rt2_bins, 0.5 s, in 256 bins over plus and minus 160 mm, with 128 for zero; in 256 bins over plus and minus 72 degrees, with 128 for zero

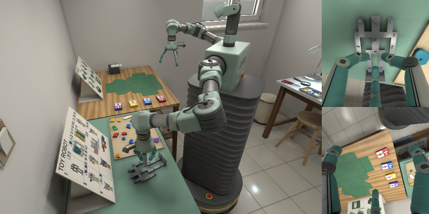R 441 -101 310, 0 0 -100, 0 100 0, 142, tips 0 -82 147, 71 41 147, -71 41 147. L 166 595 69, 0 0 -100, 100 10 0, 30, tips 0 23 146, 20 -11 146, -20 -11 147. Base. Camera -230 1049 748, 47 -70 -54, -83 -55 -1

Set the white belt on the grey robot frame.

0 128 128 128 128 128 128 0 128 128 128 128 128 128 128 128 128 173 92 137 128 128 128 221 128 124 127 122 131 126 135 131 126 128 128 128
